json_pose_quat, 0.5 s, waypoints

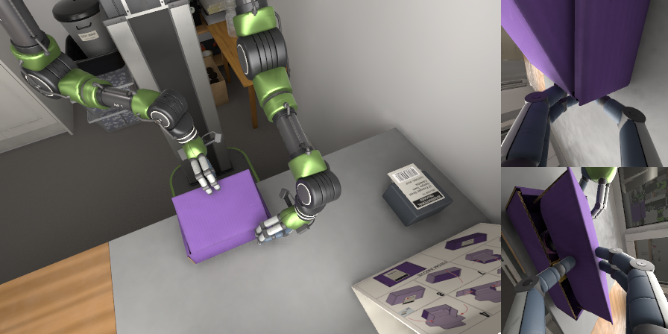R 390 -1 133, 82 10 -56, 57 -20 80, 31, tips 0 -22 144, 12 23 146, -12 28 147. L 551 76 45, -7 -78 -62, 5 61 -79, 13, tips 0 15 145, 12 -14 147, -12 -15 147. Base. Camera 780 5 753, -54 15 -83, 38 92 -8
{"right": {"position": [0.390, -0.001, 0.133], "rotation": [0.260, 0.669, 0.577, 0.390], "gripper": 0.031, "thumb": [0.000, -0.022, 0.144], "index": [0.012, 0.023, 0.146], "middle": [-0.012, 0.028, 0.147]}, "left": {"position": [0.551, 0.076, 0.045], "rotation": [0.018, -0.038, -0.898, 0.437], "gripper": 0.013, "thumb": [0.000, 0.015, 0.145], "index": [0.012, -0.014, 0.147], "middle": [-0.012, -0.015, 0.147]}, "base": [0.000, 0.000, 0.000]}

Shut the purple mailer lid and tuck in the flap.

{"right": {"position": [0.382, 0.001, 0.122], "rotation": [0.185, 0.709, 0.585, 0.347], "gripper": 0.017, "index": [0.012, 0.022, 0.146], "middle": [-0.012, 0.022, 0.146]}, "left": {"index": [0.012, -0.015, 0.147]}}
